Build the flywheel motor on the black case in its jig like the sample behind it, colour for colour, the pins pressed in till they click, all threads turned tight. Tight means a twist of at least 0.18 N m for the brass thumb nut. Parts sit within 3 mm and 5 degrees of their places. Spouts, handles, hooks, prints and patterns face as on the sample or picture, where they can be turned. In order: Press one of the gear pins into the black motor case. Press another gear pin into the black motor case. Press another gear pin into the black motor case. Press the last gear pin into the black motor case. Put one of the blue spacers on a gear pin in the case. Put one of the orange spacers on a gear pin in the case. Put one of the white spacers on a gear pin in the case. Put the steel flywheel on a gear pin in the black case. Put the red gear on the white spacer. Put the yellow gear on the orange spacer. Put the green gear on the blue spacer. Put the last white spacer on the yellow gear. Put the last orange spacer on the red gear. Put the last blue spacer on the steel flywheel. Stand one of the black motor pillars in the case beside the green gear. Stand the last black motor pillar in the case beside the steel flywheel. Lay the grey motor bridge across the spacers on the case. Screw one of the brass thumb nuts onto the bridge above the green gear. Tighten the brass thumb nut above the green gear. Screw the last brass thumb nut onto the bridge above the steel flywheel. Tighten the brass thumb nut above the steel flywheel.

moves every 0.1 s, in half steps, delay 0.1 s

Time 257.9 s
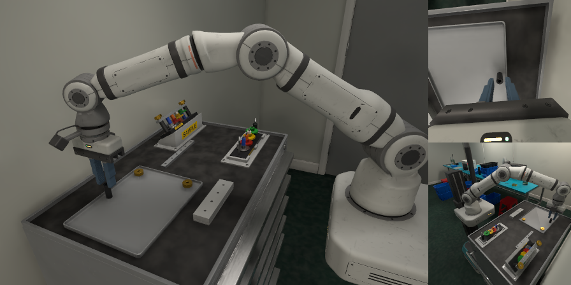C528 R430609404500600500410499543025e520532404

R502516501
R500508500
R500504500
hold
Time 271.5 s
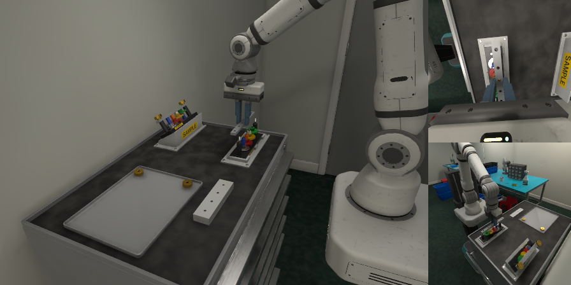C528 R522597463499600500410499544015e585490418

R510508503
R502504501
hold
hold
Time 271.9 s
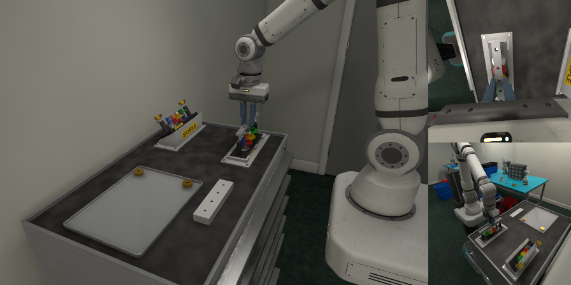C528 R524598463500600500410500544015e587489417

hold
R500502500
R502506501
R502508501
R499510502
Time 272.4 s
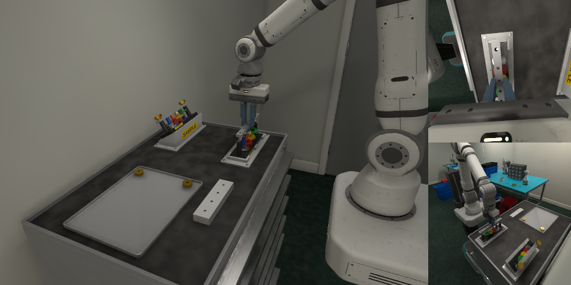C528 R524599463500600500410500544015e587489417

R499510502
R500510500
R500512500
R500510500
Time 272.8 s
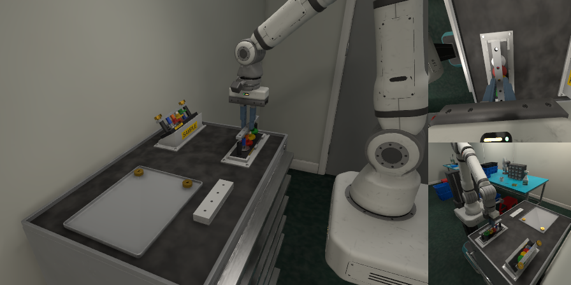C528 R524601464500600500410500544015e586490418

R500510500
R500510500
R500510500
R500510500
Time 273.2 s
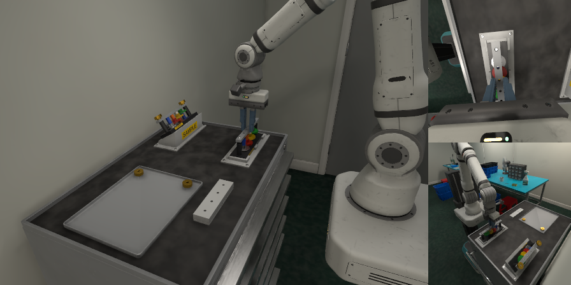C528 R524603464500600500410500544015e585490419

R500508500
R500506500
hold
hold
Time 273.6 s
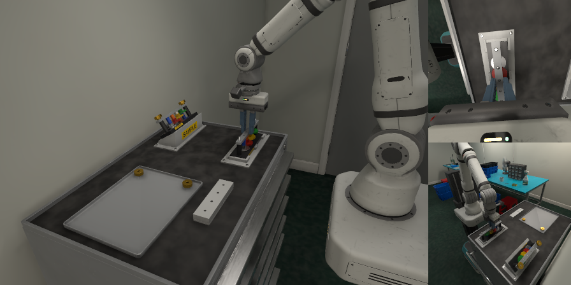C528 R524605464500600500410500544015e584490420

R500500500500502500510
R500500500500502500509
hold
hold
hold
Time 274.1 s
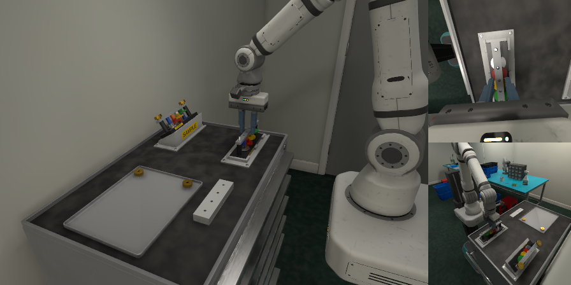C528 R524605464500600500410500545024e584490420

hold
R501486498
R497470495
R485454481
R469450465500500500511
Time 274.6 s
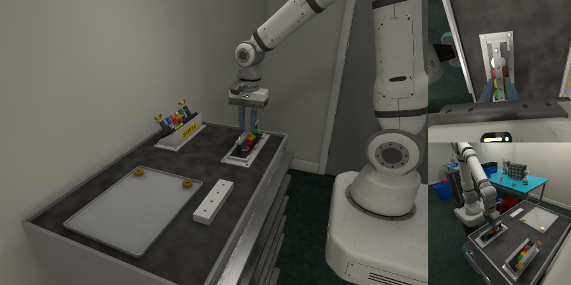C528 R524601463500600500410500545024e585490418

R452464445
R440488431
R433508425
R433520425500500500500
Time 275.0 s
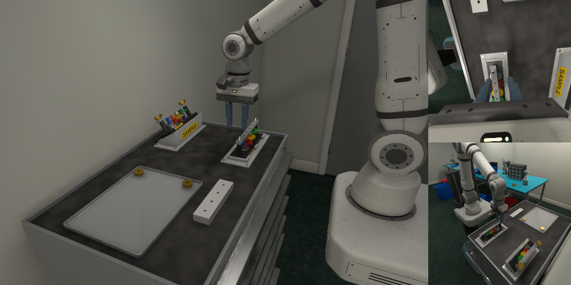C528 R513595451500600500410500544035e585490415

R433526425
R433528425
R433530425
R434530427
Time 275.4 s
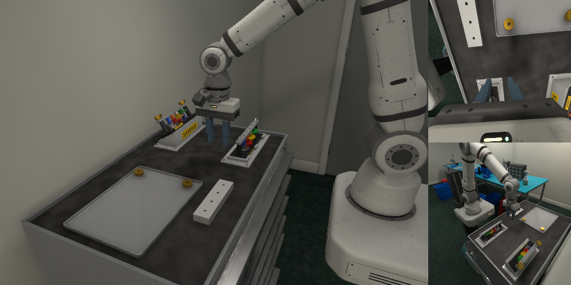C528 R498600435500600501410500544035e575492413

R436530428
R436532428
R443536434
R452536445
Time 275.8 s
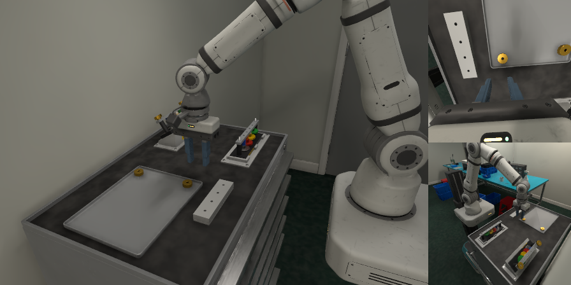C528 R485607420500600501410500544035e563496410

R469532465
R484524483
R495512494
hold
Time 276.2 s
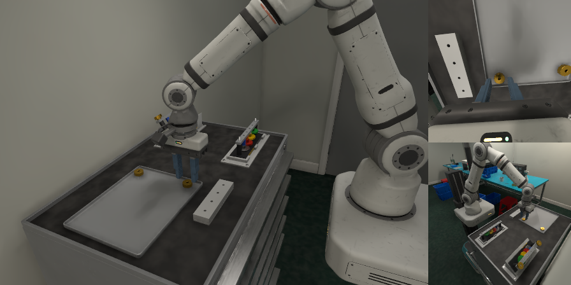C528 R479613413500600501410500544035e554500408

hold
R500510500
R500518500
R501520498
R500516500
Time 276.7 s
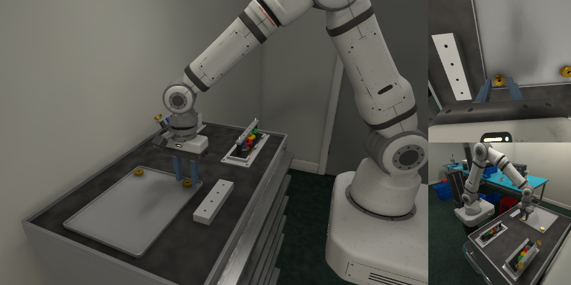C528 R479615413500600500410500544035e553501408

R500510500
hold
hold
R502500501500498500465
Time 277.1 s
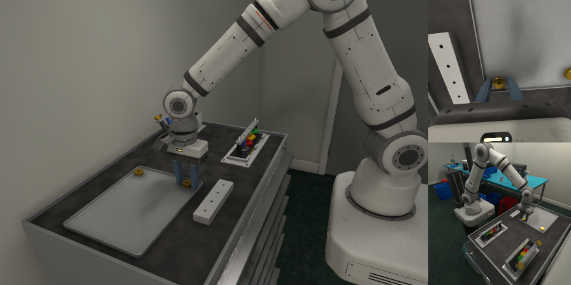C528 R479617413500600500410500544035e552502408

hold
R500500500500500500500
hold
hold
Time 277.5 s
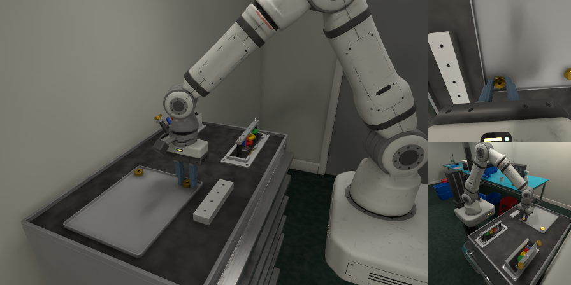C528 R479618413500600500410500544026e552502408

hold
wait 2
R502484501
R505462506
R515436519
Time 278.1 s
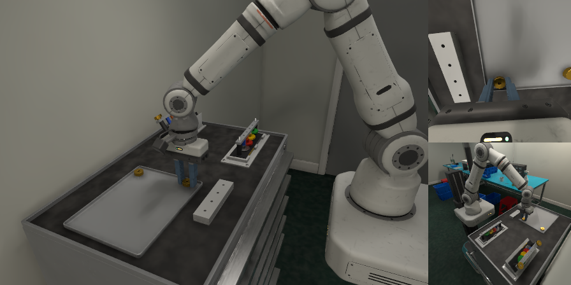C528 R479616413500600500410500544026e552502408

R527420535
R544426555
R557444572
R564466583
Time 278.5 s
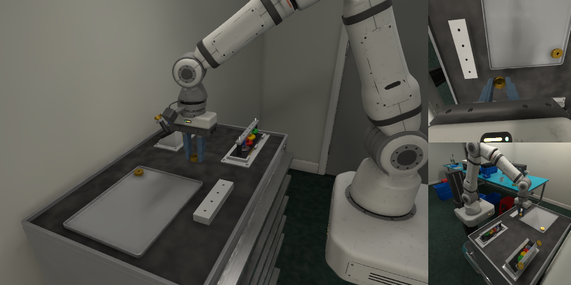C528 R486601422499600500410499544026e563496410

R567480588
R569488588
R568492590
R568492590
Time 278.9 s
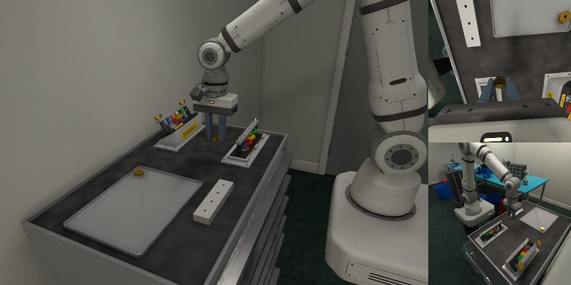C528 R500596440499600500410499544026e575492414

R568492590
R571492589
R568492590
R568494590
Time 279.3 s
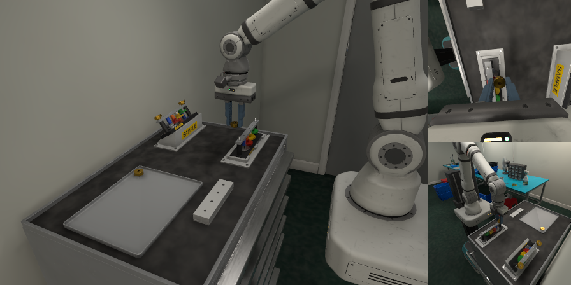C528 R515595459499600500410499544026e583490417

R568496590
R564502585
R556508576
R540514554
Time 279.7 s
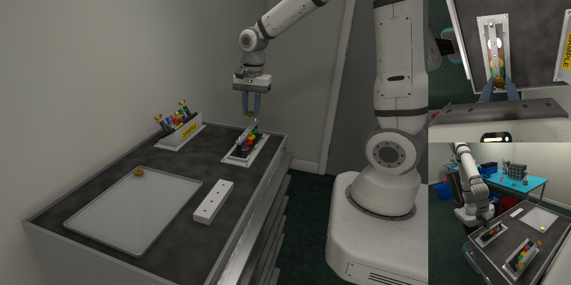C528 R529594477499600500410500544026e587490420

R522518530
R509512511
hold
R500500500
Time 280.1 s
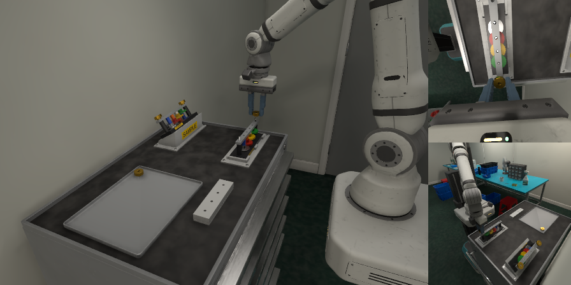C528 R534597483500600500410500544026e587491424

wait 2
R498502499
R498506499
R498508499
R500508500
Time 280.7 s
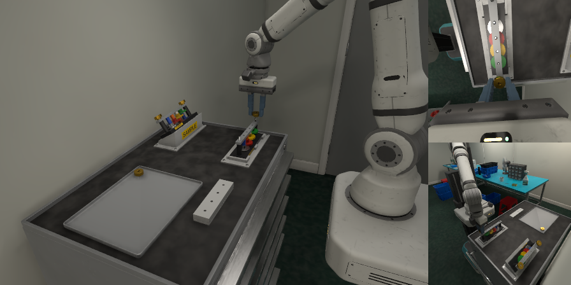C528 R534598483500600500410500544026e586491424

R500508500
R500508500
R500508500
R500508500
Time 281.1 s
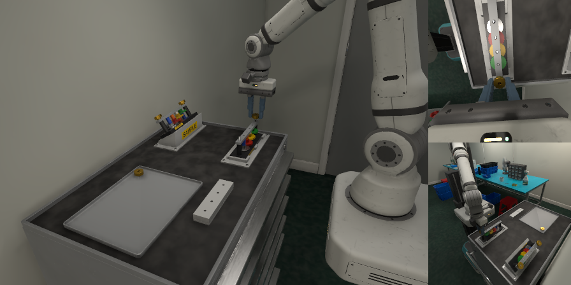C528 R533600483500600500410500544026e586491425

R500506500
R500504500
R500502500
hold
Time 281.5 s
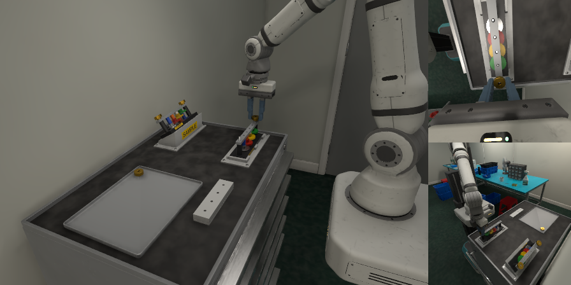C528 R533601483500600500410500544026e585491425

hold
R500502500500534500500
R500502500500570500500
R500502500500594500500
R500502500500608500500
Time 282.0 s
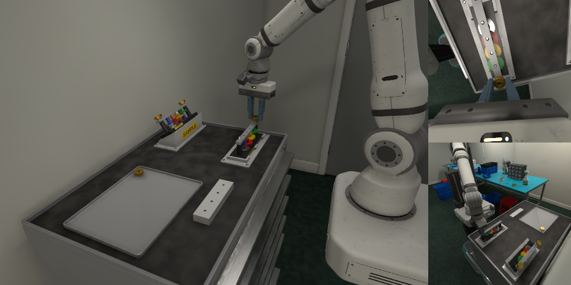C528 R533601483500600500423500564026e585491425

R500502500500614500500
R500502500500614500500
R500502500500614500500
R500502500500614500500
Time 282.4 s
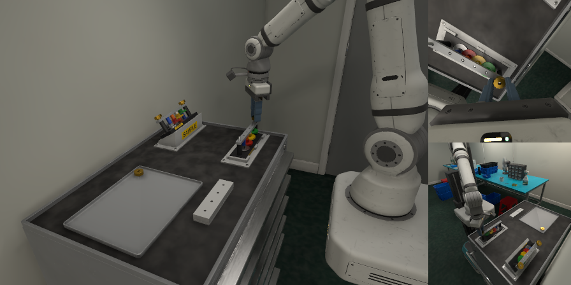C528 R533601483500600500493500600026e585491425

R500502500500614500500
R500502500500616500500
R499502502500616500500
R499502502500614500500
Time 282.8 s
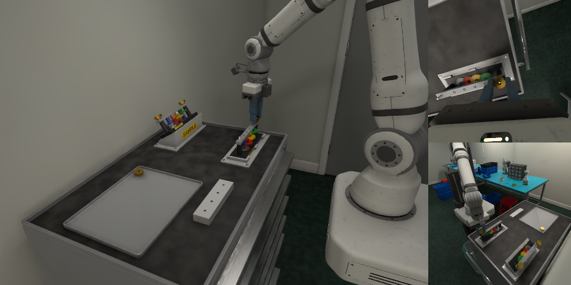C528 R533601483500600500569500572026e585491425

R501502503502614501500
R501502503502614501500
R501502503500614500500
R501502503500616500500
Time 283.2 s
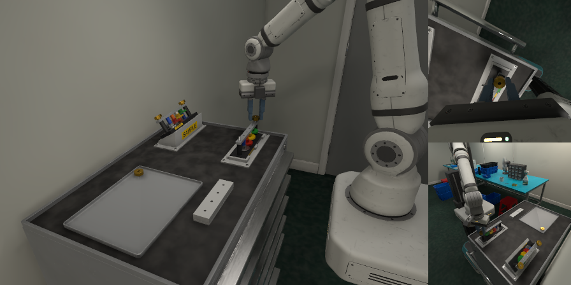C528 R533601483500600501600500498026e585491425

R502502501500616500500
R502502501500614500500
R502502501500614500500
R502502501500614500500
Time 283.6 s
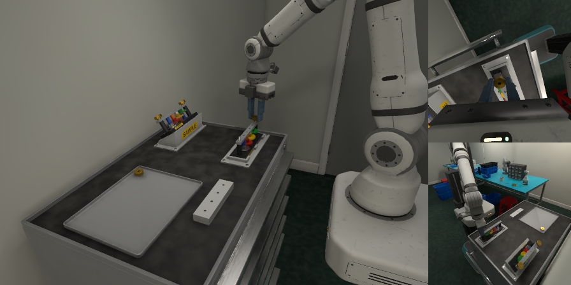C528 R533601483500600500565500424026e585491425

R502502501500616500500
R502502501500614500500
R502502501500604500500
R502502501500586500510
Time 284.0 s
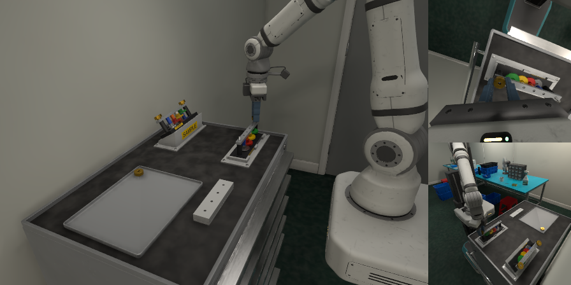C528 R533601483500600500488500401026e585491426

R502502501500552500509
hold
hold
R500500500502494501500
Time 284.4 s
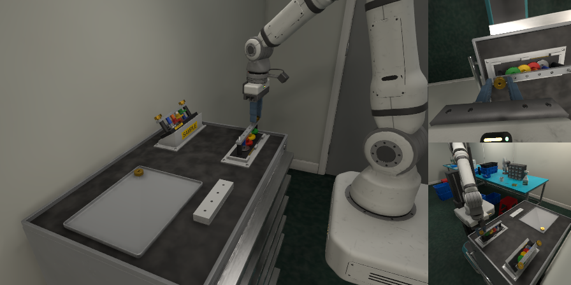C528 R533602483500600500450500414035e585491426

R500500500500464500500
R500500500500428500500
R500500500500402500500
R501498498500390500500
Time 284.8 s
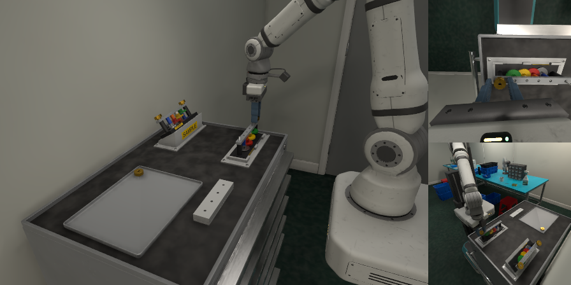C528 R533602483500600500474500403035e585491426

R501498498500388500500
R500500500500388500500
R500500500500386500500
R500500500500386500500
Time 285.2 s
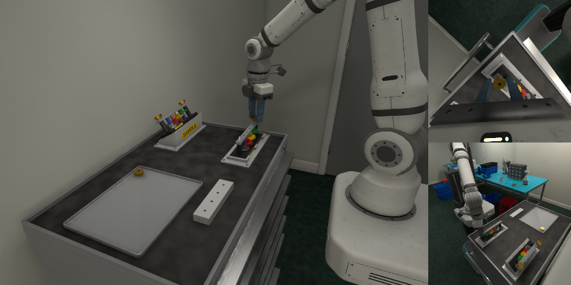C528 R533602483500600500552500415035e585491425

R500500500500386500500
R500500500501386498500
R500500500501386498500
R500500500500386500500
